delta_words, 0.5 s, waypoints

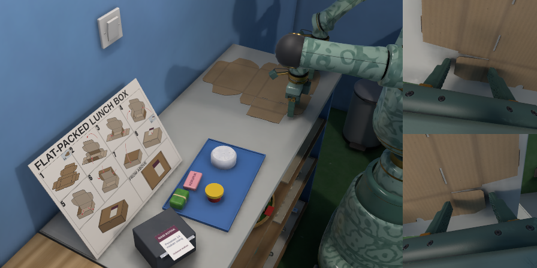R 445 947 1519, -2 100 -5, 43 6 90, 70. L 329 947 1280, 3 100 4, 42 -4 91, 70. Base. Camera 971, 0 64 77, 100 0 0

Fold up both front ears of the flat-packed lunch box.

R left 6 up 8 near 14 tipnear 2 tipleft 1 L right 7 up 7 away 14 tipaway 2 tipright 1 B500499500
